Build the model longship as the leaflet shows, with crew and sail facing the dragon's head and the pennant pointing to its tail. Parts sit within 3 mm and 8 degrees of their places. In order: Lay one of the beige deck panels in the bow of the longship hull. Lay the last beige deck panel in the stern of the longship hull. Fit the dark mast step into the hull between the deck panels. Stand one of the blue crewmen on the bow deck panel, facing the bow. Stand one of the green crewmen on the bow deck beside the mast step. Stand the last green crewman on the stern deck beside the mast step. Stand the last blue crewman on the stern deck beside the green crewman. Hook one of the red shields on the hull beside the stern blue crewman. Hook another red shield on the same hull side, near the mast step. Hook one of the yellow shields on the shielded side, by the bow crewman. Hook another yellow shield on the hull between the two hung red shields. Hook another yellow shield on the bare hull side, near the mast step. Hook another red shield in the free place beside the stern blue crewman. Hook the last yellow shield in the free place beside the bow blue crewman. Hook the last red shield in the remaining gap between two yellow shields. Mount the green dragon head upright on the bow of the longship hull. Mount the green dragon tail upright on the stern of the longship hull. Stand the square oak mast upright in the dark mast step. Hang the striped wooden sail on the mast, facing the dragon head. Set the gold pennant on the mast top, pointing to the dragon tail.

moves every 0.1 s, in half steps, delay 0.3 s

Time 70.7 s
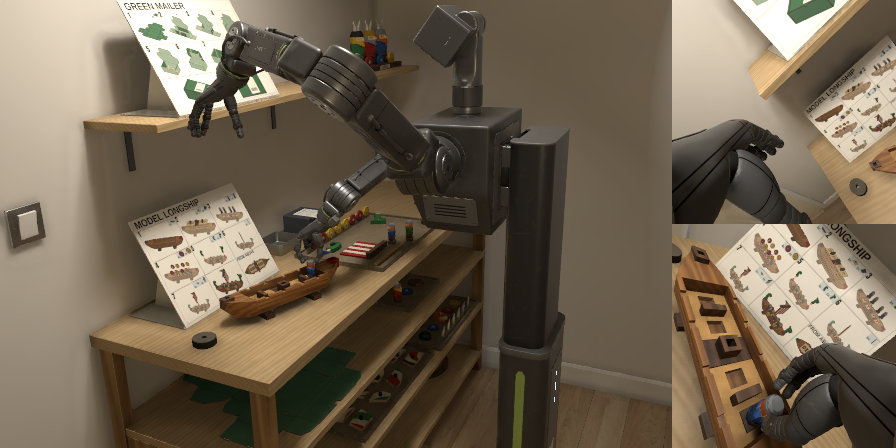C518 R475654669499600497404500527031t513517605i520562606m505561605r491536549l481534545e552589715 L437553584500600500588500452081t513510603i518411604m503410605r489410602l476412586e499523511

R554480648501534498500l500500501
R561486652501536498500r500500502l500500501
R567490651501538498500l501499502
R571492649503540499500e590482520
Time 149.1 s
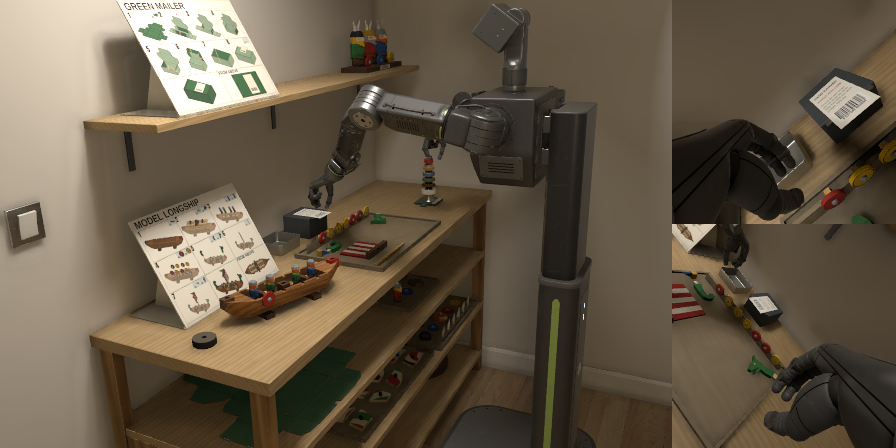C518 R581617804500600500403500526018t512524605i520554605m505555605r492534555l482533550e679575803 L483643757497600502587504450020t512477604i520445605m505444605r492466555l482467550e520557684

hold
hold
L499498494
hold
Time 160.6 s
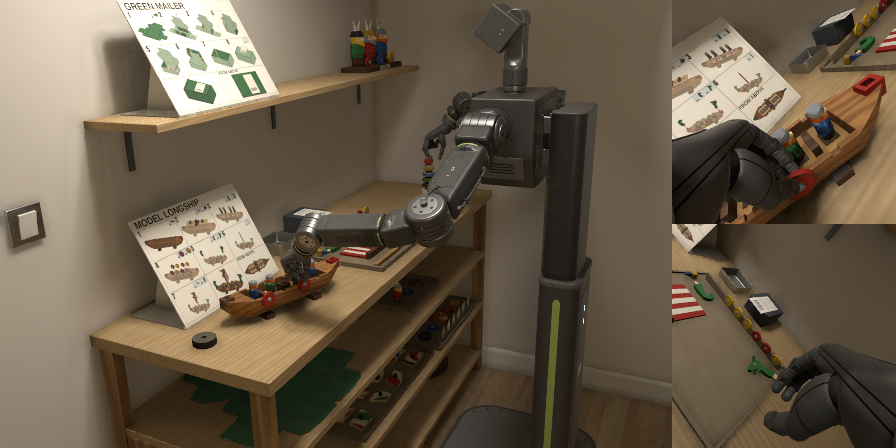C518 R581617804500600500403500526018t512524605i520554605m505555605r492534555l482533550e679576803 L471662648506599513564506423002t513468604i520453605m506454605r491464547l482465542e547606590

Lt500489497i499506498
hold
hold
hold
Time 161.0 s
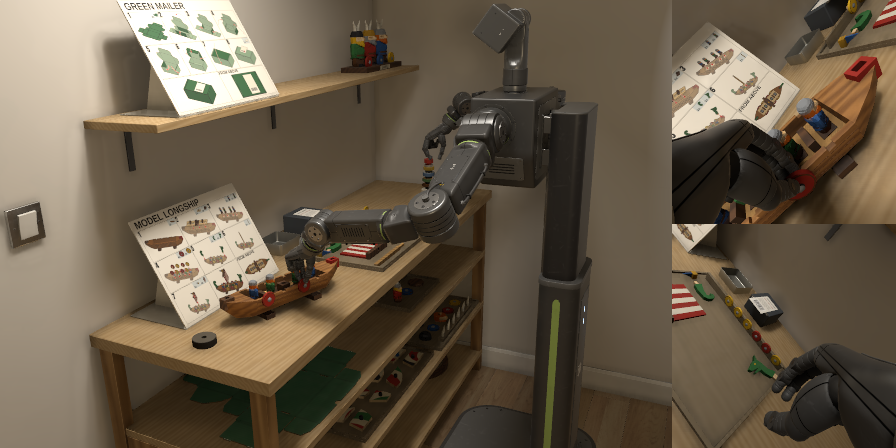C518 R581617804500600500403500526018t512524605i520554605m505555605r492534555l482533550e679576803 L471662648496600504564506423002t513468604i520453605m506454605r491464547l482465542e548604589

hold
hold
L502500501
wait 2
L502500501t500491497i499503499m499505499
Lt500497499i500501499m500502499
Lt500501500i500499500m500499500
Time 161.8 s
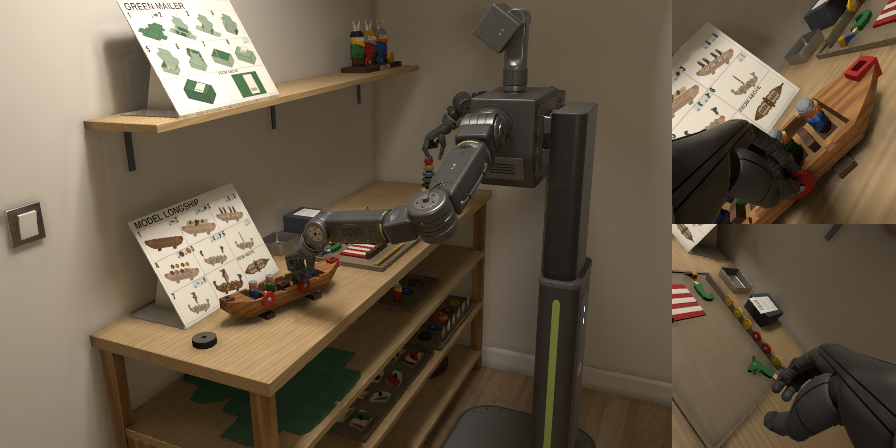C518 R581617804500600500403500526018t512524605i520554605m505555605r492534555l482533550e679576803 L471662648496600504564506423002t512469605i521454605m506455606r491464547l482465542e548604589

Lt500501500i500499500m500498499
Lt500501500i500498500m500498500
Lt500502500i500497500m500497500
Lt500504500i500495500m500494500r500501501l500501501
Lm500495500l501502502
Lt501501500r500502505l500501503
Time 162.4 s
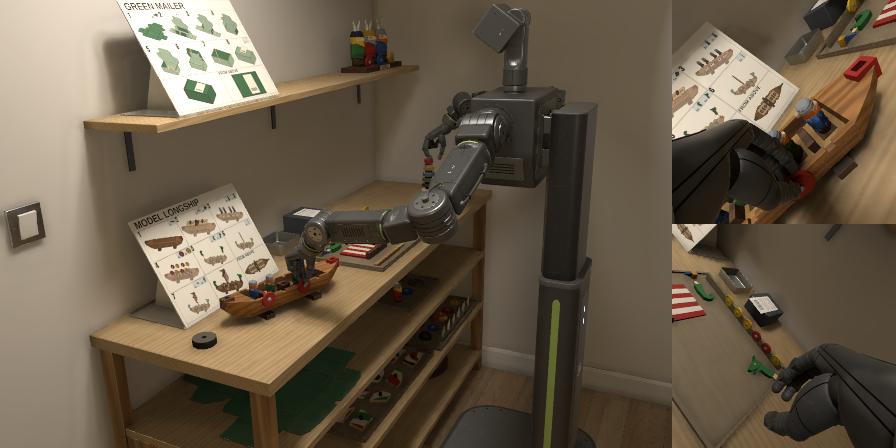C518 R581617804500600500403500526018t512524605i520554605m505555605r492534555l482533550e679576803 L471662649496600504563506423006t512471605i521452605m506453605r491464547l482465542e548604589

Lm499499500r500501503l501502504
L503496499i499500500m499500500r500501506l500501505
L503482499
L502466501499502502500
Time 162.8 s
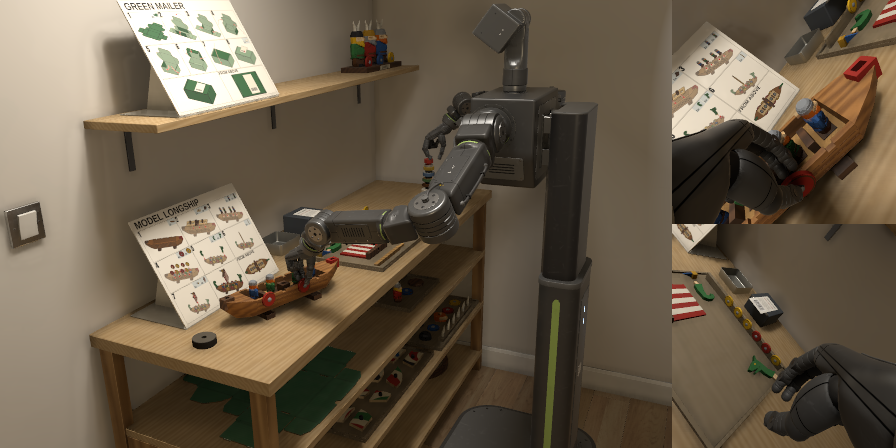C518 R581617804500600500403500526018t512524605i520554605m505555605r492534555l482533550e679576803 L471662649496600504563506423014t512474605i521448605m506447605r492466550l482466545e548604589

L505444511495510504500
L508432524489520509500r500500501l501500501
L511436551480542518500
L515452571472560527500
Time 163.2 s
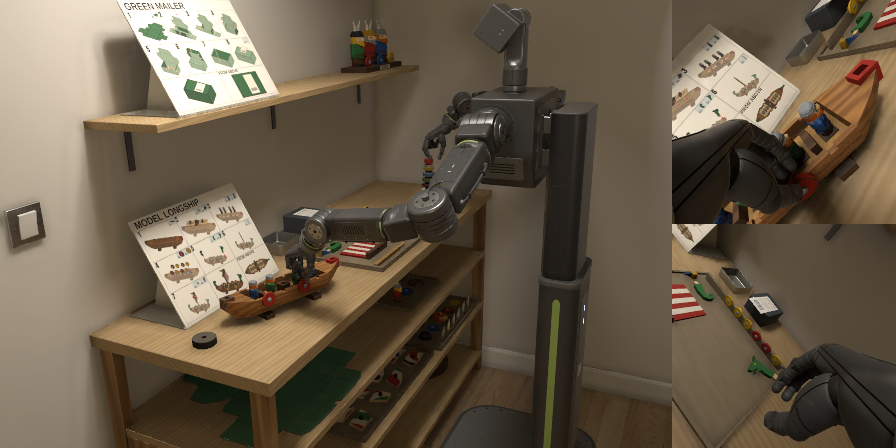C518 R581617804500600500403500526018t512524605i520554605m505555605r492534555l482533550e679576803 L471659649495600504563506422014t513474605i520448605m505447605r492466555l482467549e547601588

L519468583469574532500
L519478586469580535500
L519484583471584536500
L520488581473584537500
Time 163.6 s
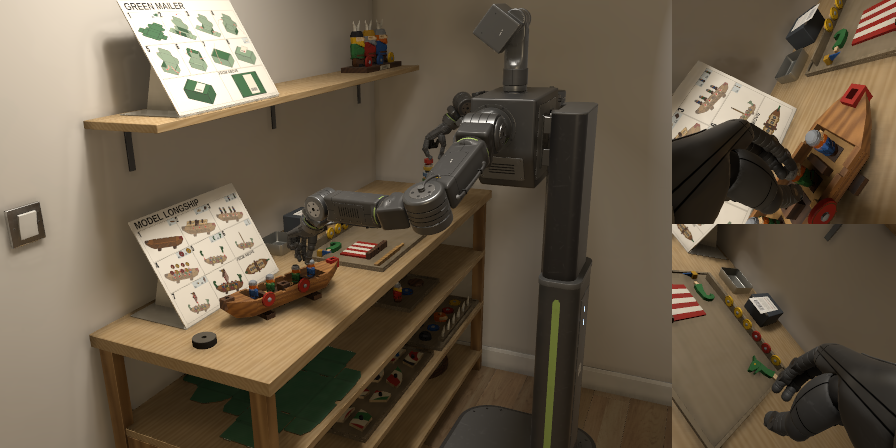C518 R581617804500600500403500526018t512524605i520554605m505555605r492534555l482533550e679576803 L473649657484598494540501408014t513474605i520448605m505447605r492466556l482467550e542600590

L518490577474584538500
L519492576476584539500
L517494572479584539500
L516496569479584539500
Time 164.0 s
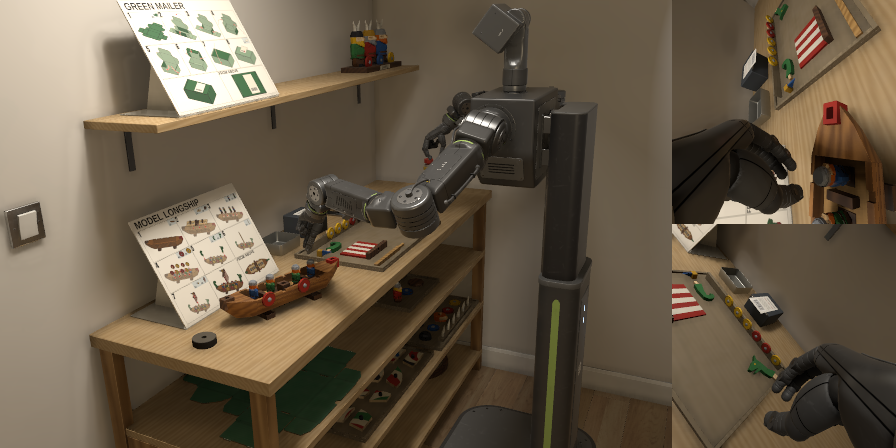C518 R581617804500600500403500526018t512524605i520554605m505555605r492534555l482533550e679576803 L475646672459591491493487401014t513474605i520448605m505447605r492466556l482467550e537604598

L515498568480584540500
L514500565481584543500
L513500562481584543500
L513500562484584542500
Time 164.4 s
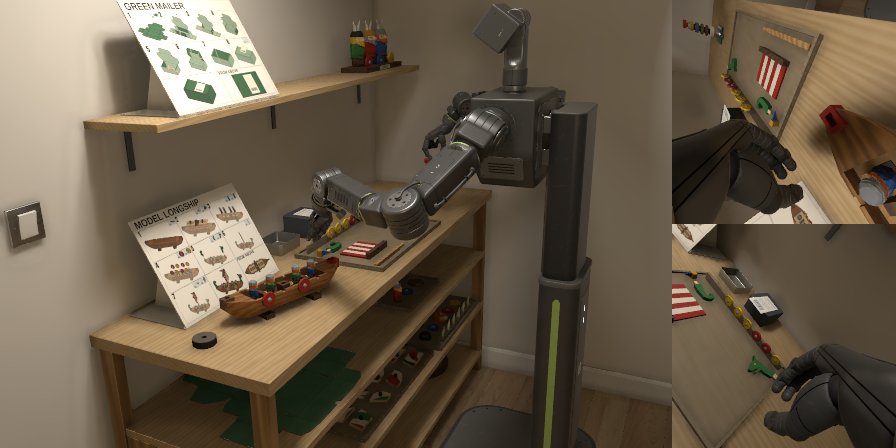C518 R581617804500600500403500526018t512524605i520554605m505555605r492534555l482533550e679576803 L477645685438578506451467419014t513474605i520448605m505447605r492466556l482467550e532607606

L512500561484584542500
L510502560484584542500
L510502557484582545500
L508502556484582545500
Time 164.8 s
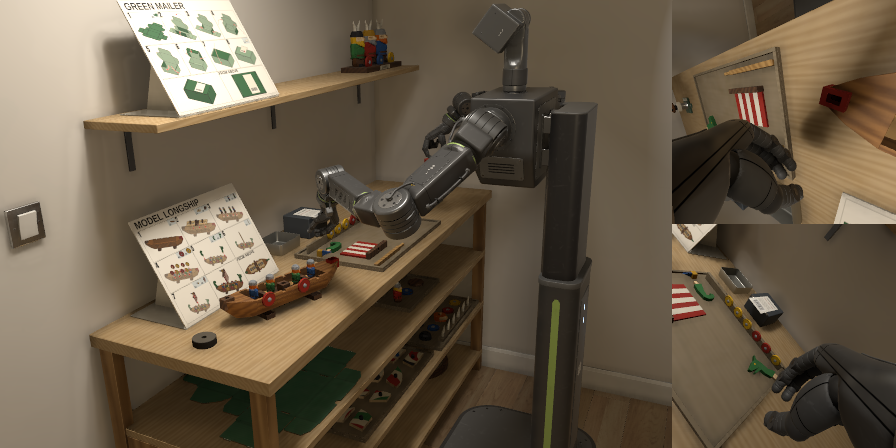C518 R581617804500600500403500526018t512524605i520554605m505555605r492534555l482533550e679576803 L479645698430563533430445455014t513474605i520448605m505447605r492466556l482467550e529609612

L508502556484582545500
L505502557484582545500
L505504557483582546500
L505504557483582546500
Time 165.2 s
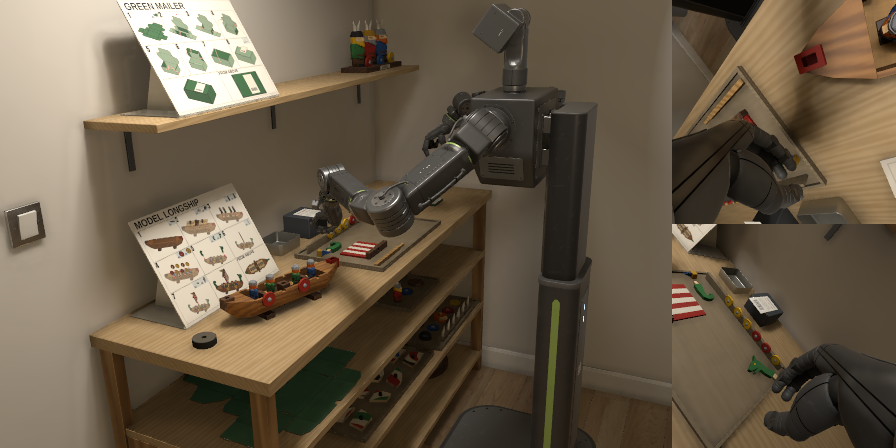C518 R581617804500600500403500526018t512524605i520554605m505555605r492534555l482533550e679576803 L480645709439550561435424497014t513474605i520448605m505447605r492466556l482467550e525609619

L505502557483582546500
L504502558483582546500
L502502557482582548500
L504502558482582548500
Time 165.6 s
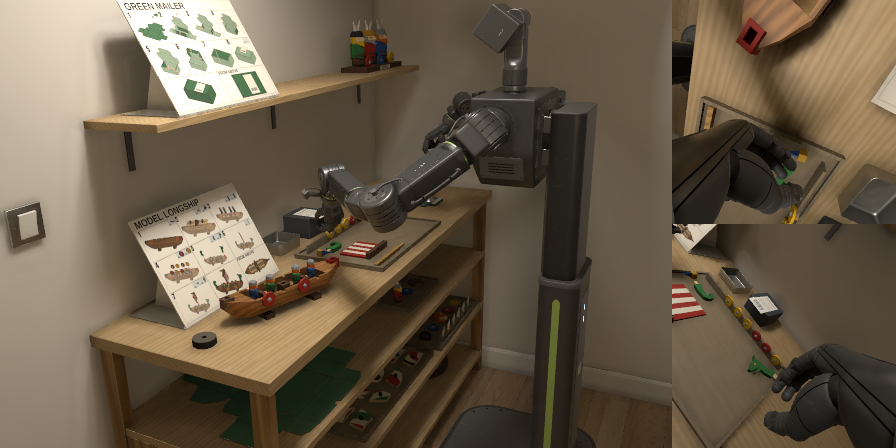C518 R581617804500600500403500526018t512524605i520554605m505555605r492534555l482533550e679576803 L482646720462543582465411531013t513474605i520448605m505447605r492466556l482467550e522608627

L504502558480580547500
L504502558479580549500
L504502558477578548500
L506504559476578549500
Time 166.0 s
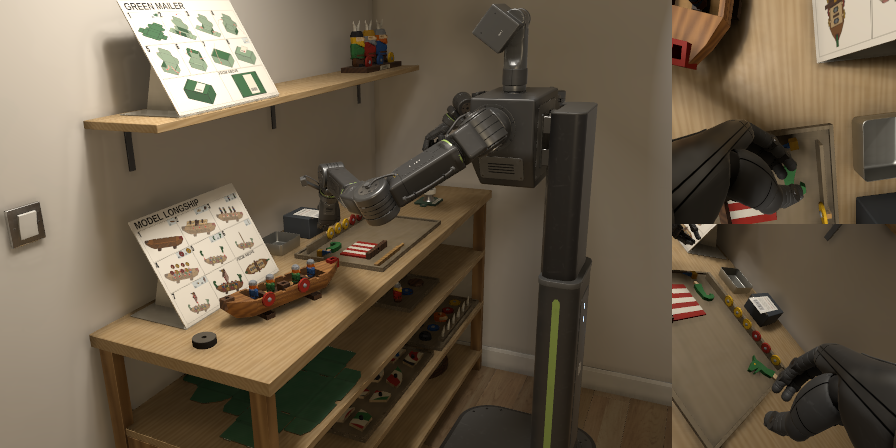C518 R581617804500600500403500526018t512524605i520554605m505555605r492534555l482533550e679576803 L483646731492546588511412547013t513474605i520448605m505447605r492466556l482467550e519606636

L506504559476578549500
L507504561474578550500
L507504561472576551500
L509504562471574550500
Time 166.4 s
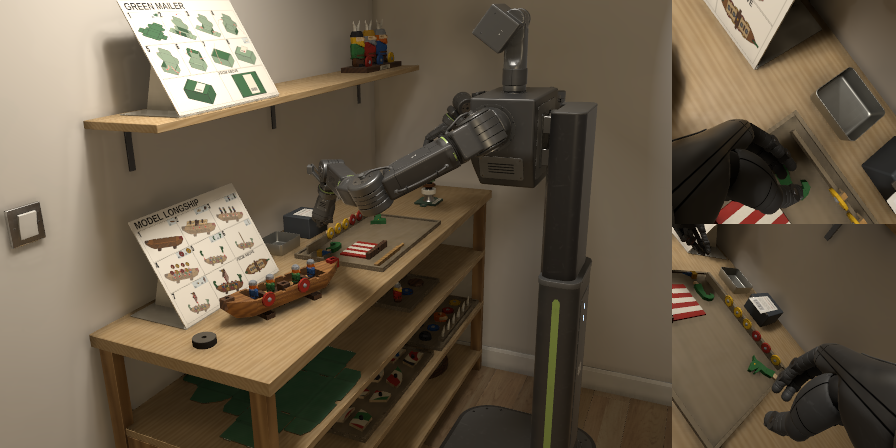C518 R581617804500600500403500526018t512524605i520554605m505555605r492534555l482533550e679576803 L484648741518559578556428541013t513474605i520448605m505447605r492466556l482467550e516603647

L509506562470574552500
L509508562468572551500
L512510561465572551500
L513514559465568551500
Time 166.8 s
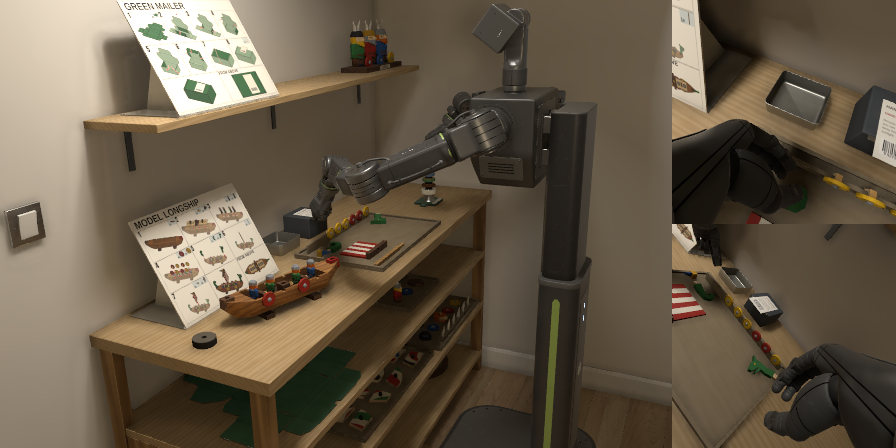C518 R581617804500600500403500526018t512524605i520554605m505555605r492534555l482533550e679576803 L486649752529578555588456517013t513474605i520448605m505447605r492466556l482467550e516598660

L512516557464564550500
L511518551466558547500
L511522544470548540500
L510524536475538534500
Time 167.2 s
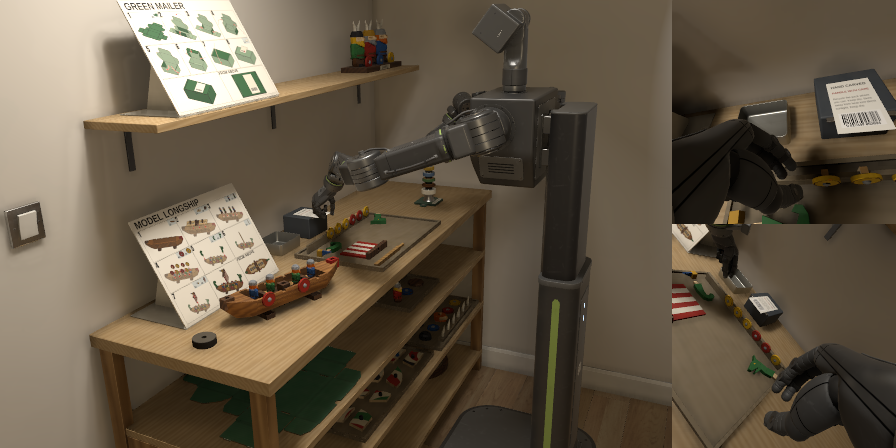C518 R581617804500600500403500526018t512524605i520554605m505555605r492534555l482533550e679576803 L487652762520595526597485482013t513474605i520448605m505447605r492466556l482467550e519594674

L509530523483526522500
L504532512490516515500
L503524502
hold
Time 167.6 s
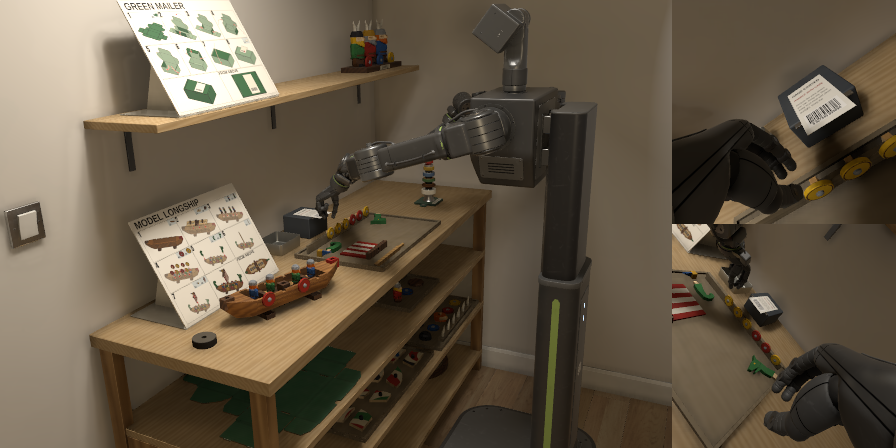C518 R581617804500600500403500526018t512524605i520554605m505555605r492534555l482533550e679576803 L488657769501600505590501456013t513474605i520448605m505447605r492466556l482467550e524594684

hold
L501498498500500500500
hold
hold
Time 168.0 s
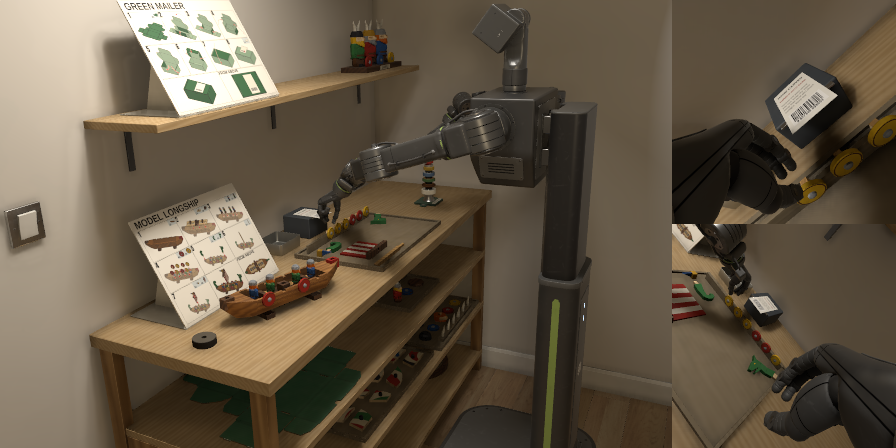C518 R581617804500600500403500526018t512524605i520554605m505555605r492534555l482533550e679576803 L489661770497600502587504451013t513474605i520448605m505447605r492466556l482467550e525595686

L502514497t500502500i500498500m500498500
L502528494t500504500i500497500m500497500
L503536492i500497500
L502532494
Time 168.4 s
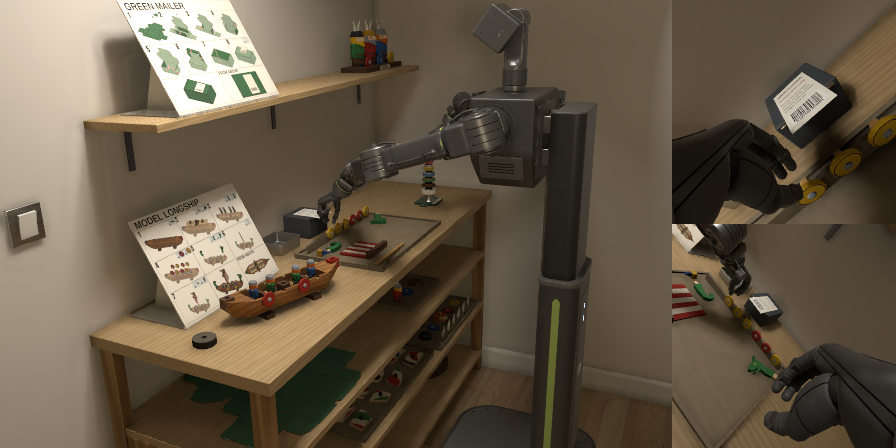C518 R581617804500600500403500526018t512524605i520554605m505555605r492534555l482533550e679576803 L489661770497600501587504451014t513474605i520448605m505447605r492466556l482467550e526595687

L501520496
hold
hold
hold
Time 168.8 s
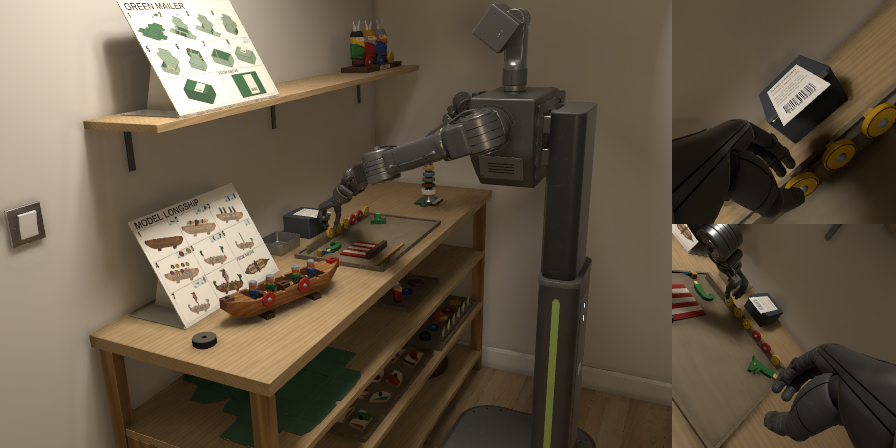C518 R581617804500600500403500526018t512524605i520554605m505555605r492534555l482533550e679576803 L489667770497600502587504451020t513477605i520445605m505445605r492466556l482467550e528598688

L502498497
hold
Lt500493500i500504500m500505500
hold
Lt500493500i500505500m500505500
Lt500494500i500505500m500505500
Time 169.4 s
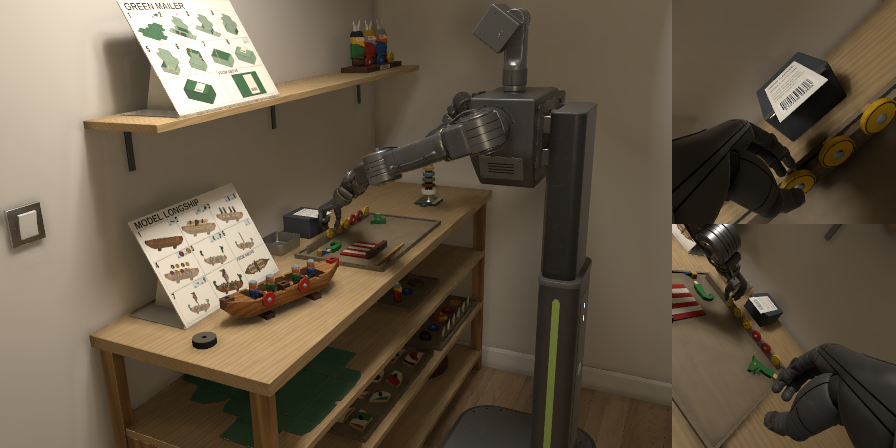C518 R581617804500600500403500526018t512524605i520554605m505555605r492534555l482533550e679576803 L489667770497600502587504451018t513476605i520445605m505446605r492466556l482467550e528598688

Lt500494500i500505500m500505500
Lt500494500i500505500m500505500
Lt500499499i500505500m500501499
Lt500494497i500502499m500503498
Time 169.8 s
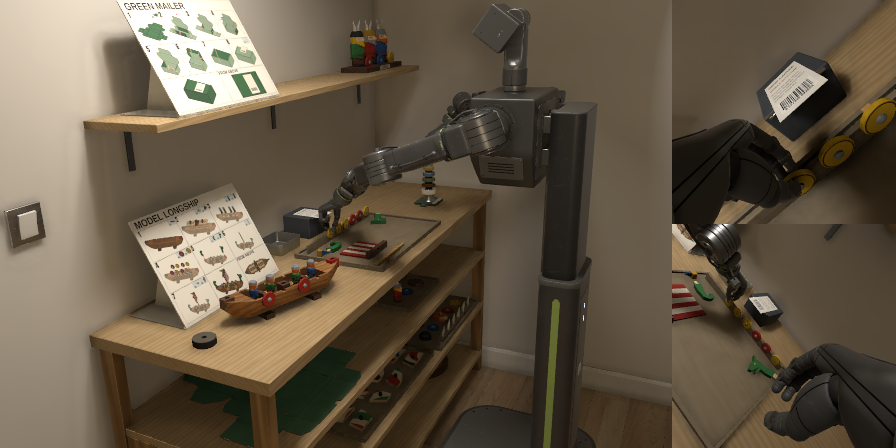C518 R581617804500600500403500526018t512524605i520554605m505555605r492534555l482533550e679576803 L489667770497600502587504451004t513468605i520451605m505452606r492466556l482467550e528598688

Lt501488495i499503498m500504497r500500498l500500498
Lt501484494i499504497m500506497
L502490497t501486495i498505498r500500497
L502474497l501500498
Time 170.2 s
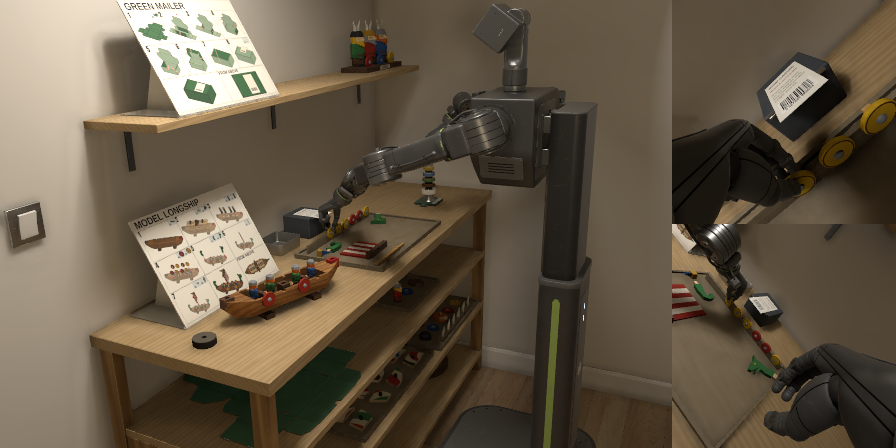C518 R581617804500600500403500526018t512524605i520554605m505555605r492534555l482533550e679576803 L489667770497600502587504451002t513468605i520453605m505453605r492466555l482467550e528598688

L501450496i499506498m499507497r500500498
L500424493r500500498l501500498
L499402473500502500500
L498388443501504498500r500500498l500500498
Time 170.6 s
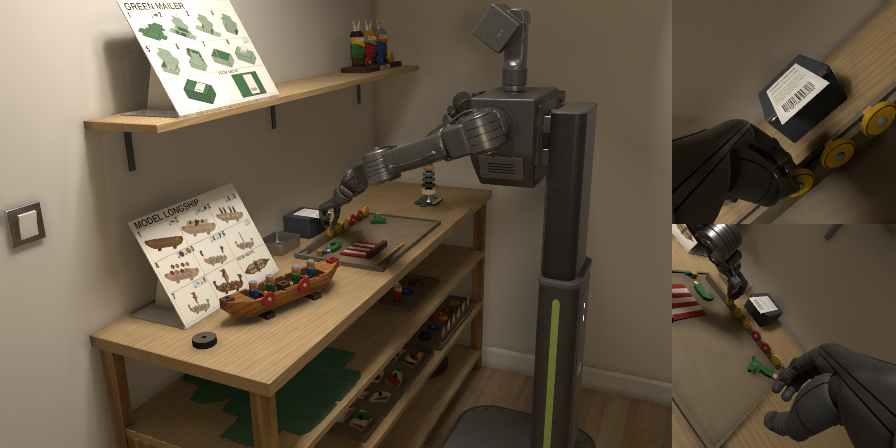C518 R581617804500600500403500526018t512524605i520554605m505555605r492534555l482533550e679576803 L489664770497600502587504451002t513467604i520452605m506453605r492466552l483467547e526597687

L495390407501508498500
L494402377499510497500r500500498l500500498
L493420357498512499500
L492438347497512498500
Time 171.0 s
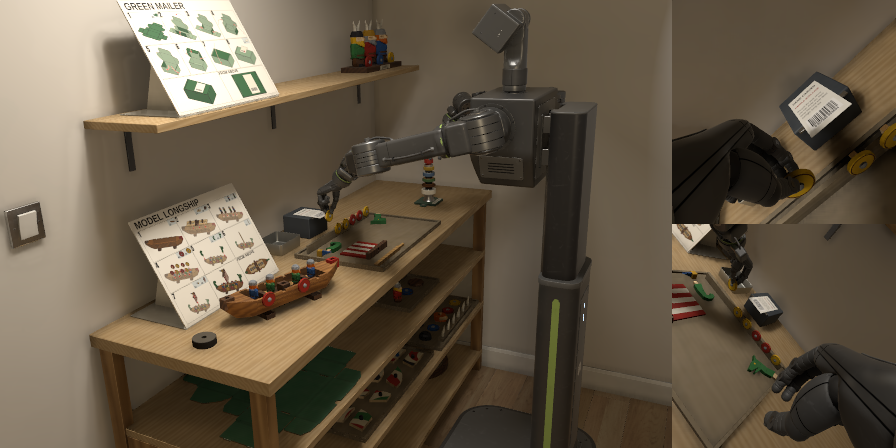C518 R581618804500600500403500526018t512524605i520554605m505555605r492534555l482533550e679576803 L488646763497600502586504450002t513467604i520452605m506453605r492467550l482467545e517587674

L493454343497512498500r500499499l500499499
L492464340498512496500
L492474337499512497500
L491482335499514497500
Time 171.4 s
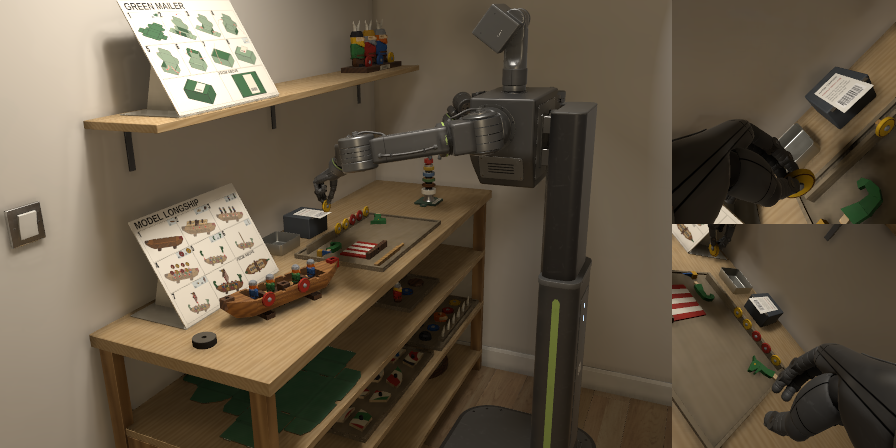C518 R581617804500600500403500526018t512524605i520554605m505555605r492534555l482533550e679576803 L487634738497600502583504444001t513467604i520452605m506453605r492466549l482467544e510580648

L492492333498514496500t502487496r500499499l500499500
L492498333497514498500
L491506335497512498500
L492516337498512499500
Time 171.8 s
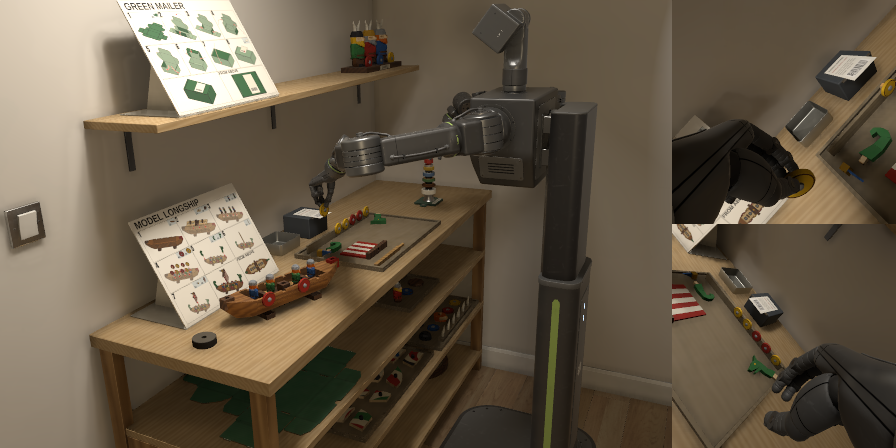C518 R581617804500600500403500526018t512524605i520554605m505555605r492534555l482533550e679576803 L485631710498600502578503437002t513467605i520452605m506453605r492465548l482466543e514576619

L492528340499512497500t501487495r499499499
L493540343499512497500
L494554356498512499500
L494568377498510499500
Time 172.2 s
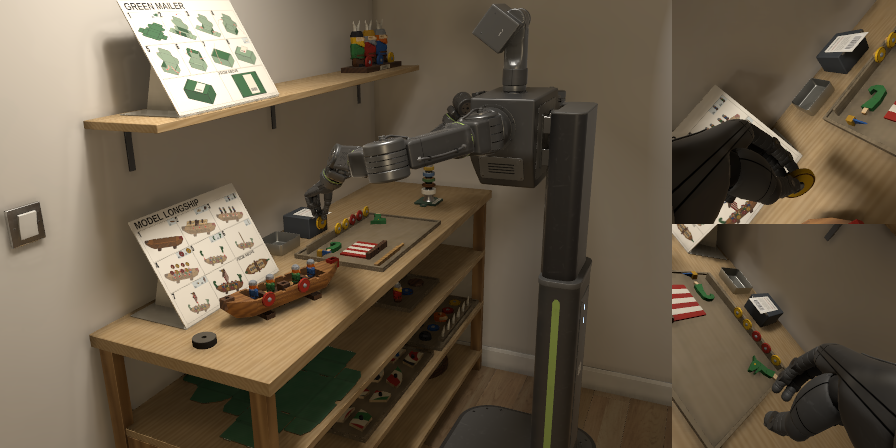C518 R581617804500600500403500526018t512524605i520554605m505555605r492534555l482533550e679576803 L483633682499600501573502432001t513467605i520452605m506453605r492465547l482465543e528575596

L496578410
L498584446498504499500
L500576476
L501562491
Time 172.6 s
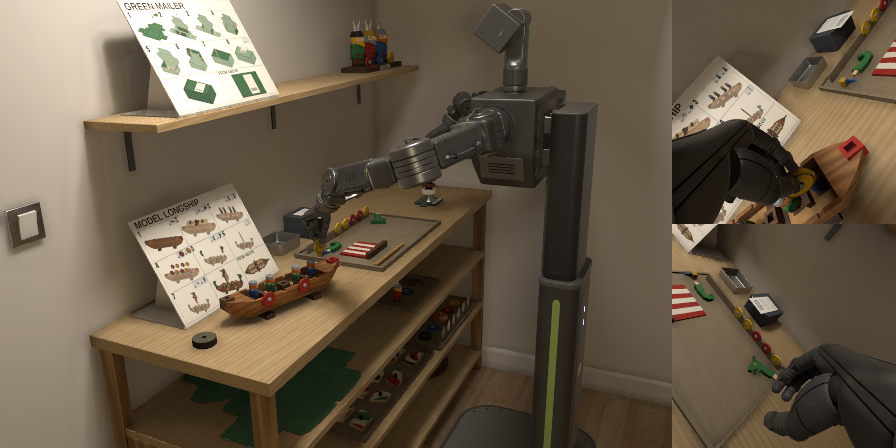C518 R581617804500600500403500526018t512524605i520554605m505555605r492534555l482533550e679576803 L482644660500600501569501427001t513467605i520452605m506453605r491464547l482465543e539574585

L502540497
hold
L503506499
hold
